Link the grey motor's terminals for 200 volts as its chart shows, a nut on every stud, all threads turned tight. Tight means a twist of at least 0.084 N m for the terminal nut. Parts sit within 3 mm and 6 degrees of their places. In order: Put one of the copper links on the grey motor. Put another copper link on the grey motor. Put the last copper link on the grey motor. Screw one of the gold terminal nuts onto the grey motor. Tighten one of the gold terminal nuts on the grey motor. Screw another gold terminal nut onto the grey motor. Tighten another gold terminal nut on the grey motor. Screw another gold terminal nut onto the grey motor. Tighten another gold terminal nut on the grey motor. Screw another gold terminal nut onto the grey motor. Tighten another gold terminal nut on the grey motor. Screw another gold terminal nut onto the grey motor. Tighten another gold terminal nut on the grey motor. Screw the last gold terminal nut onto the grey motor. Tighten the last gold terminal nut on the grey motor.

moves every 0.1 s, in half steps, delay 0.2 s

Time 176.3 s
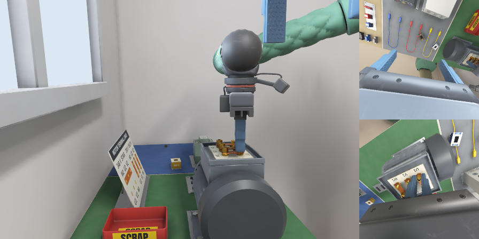C509 R532542396500600500483500402012e556484520 L524492305500600500490500599110e624451229

R501498502500614500500e509536488
R501498502500614500500
R502498499500614500500
R500498500500614500500
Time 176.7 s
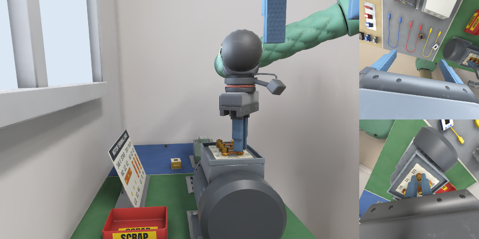C509 R532542396500600500434500425012e558488520 L524492305500600500490500599110e624451229

R500498500498614501500
R500498500498614501500e514540485
R500498500498614501500
R500498500498618501500
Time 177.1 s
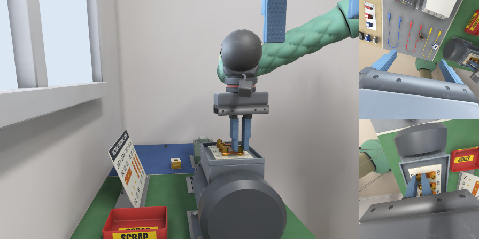C509 R532542396500600500400500500012e561497518 L524492305500600500490500599110e624451229

R500498500498616501500
R500498500498616501500
R500498500498616501500e519546479
R500498500498614501500
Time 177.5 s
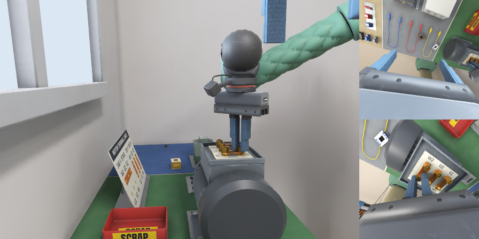C509 R532542396500600501433500575012e565506516 L524492305500600500490500599110e624451229

R500496500498598501500e498504491
R500496500498580501500e479464505
R500496500498568501500e481468504
R501496502498568501500e484474502
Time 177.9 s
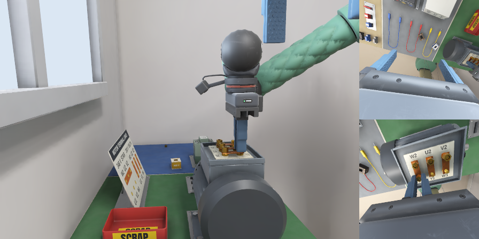C509 R532542396500600501506499600012e568513514 L524492305500600500490500599110e624451229

R501496502498568501500e490486497
R501496502500562500500
R503496500500542500500
hold
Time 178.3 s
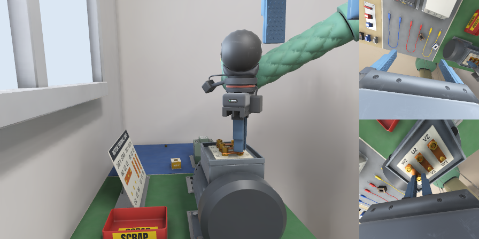C509 R532542396500600500552500585013e565507516 L524492305500600500490500599110e624451229

hold
hold
R501496502498502501510
R501496502498502501506
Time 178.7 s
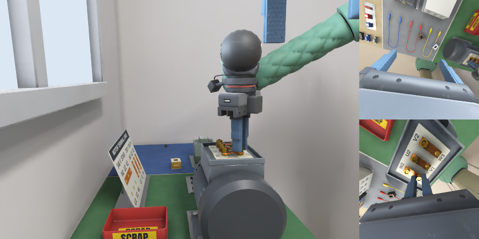C509 R532542396500600500567499575013e566508515 L524492305500600500490500599110e624451229

hold
R503498500
R503484508
R504456519e479456513
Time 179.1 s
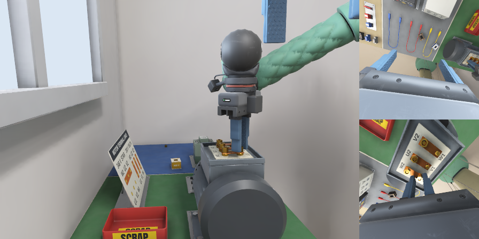C509 R532542396500600500567500574019e566508516 L524492305500600500490500599110e624451229

R507444547500498500500e482434543
R510454585500492500500e507446574
R512474608500488500504e530466592
R513486609500488500500
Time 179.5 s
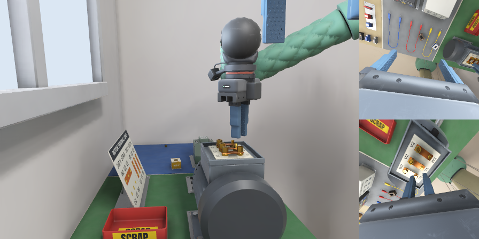C509 R533534402500600500566500575019e564501521 L524492305500600500490500599110e624451229

R512492601500490500500
R512494601502488499500
R512496598500488497500
R512498598500490500500
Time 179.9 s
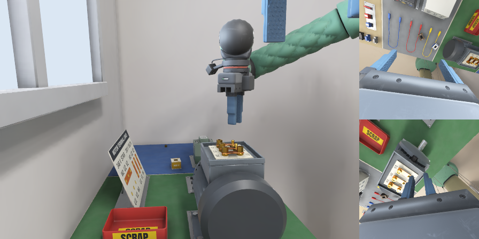C509 R535532425499600500559501580023e573494542 L524492306500600500490500599110e624451229

R513498602500490500500e555468579
R513498602500488500500e557464575
R511498603500488500500e561468569
R512502601500488500500e562468564
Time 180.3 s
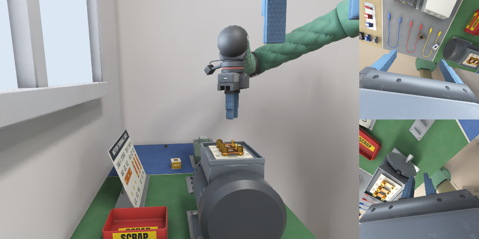C509 R537532446500600500552500585023e585489560 L524492305500600500490500599110e624451229

R514502607500488500500e567464565
R515502615500488500500e576458566
R515504625502486499500e581450567
R514504631500486500500
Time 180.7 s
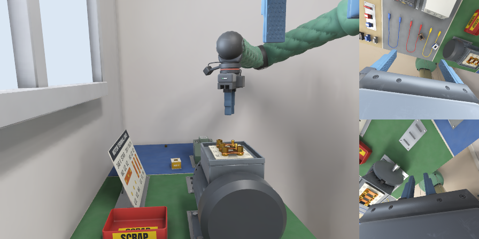C509 R540532468500600500544500590023e601480576 L524492306500600500490500599110e624451229

R516506630500486500500
R517508631500486500500
R514508631500484500500
R515510628502484499500
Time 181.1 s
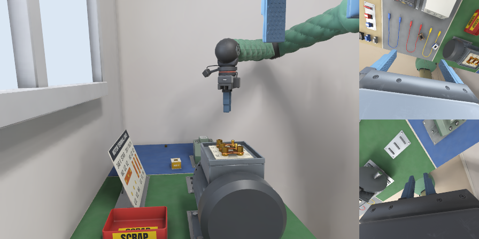C509 R543534497500600500534500594023e622467592 L524492306500600500490500599110e624451229

R515512628502486499500
R515516628500486500500
R516516630501484502500
R518518629501484502500
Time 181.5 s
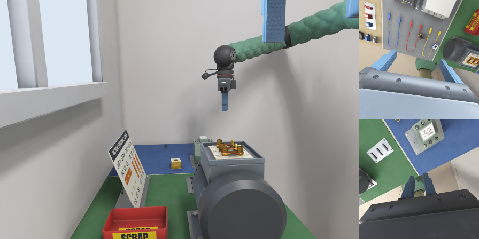C509 R546537525500600500523500597023e641454600 L524492306500600500490500599110e624451229

R517522624500486500500
R515526625500486500500
R514532627501486502500
R514536624501486502500
